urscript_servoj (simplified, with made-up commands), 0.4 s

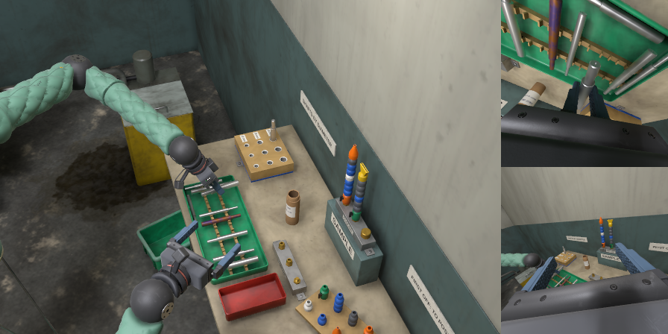R joints 40 30 -26 122 -119 48 -1, 768 -46 422, 57 82 -7, 82 -57 2, 110. L joints 55 69 -68 115 -129 68 -102, 744 423 79, 46 5 -89, -42 89 -16, 19. Torso joints 677. Base. Camera 861 -854 1459, -1 71 -71, 100 -1 -2
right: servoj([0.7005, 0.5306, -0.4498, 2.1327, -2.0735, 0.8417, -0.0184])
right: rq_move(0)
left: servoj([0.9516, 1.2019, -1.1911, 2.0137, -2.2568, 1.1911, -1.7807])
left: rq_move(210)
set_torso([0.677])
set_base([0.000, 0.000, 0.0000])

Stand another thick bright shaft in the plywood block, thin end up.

right: servoj([0.7000, 0.5310, -0.4498, 2.1321, -2.0725, 0.8410, -0.0192])
left: servoj([0.8962, 1.2383, -1.0707, 1.9214, -2.1023, 1.0117, -1.4266])
left: rq_move(254)
set_base([0.000, 0.000, -0.0001])
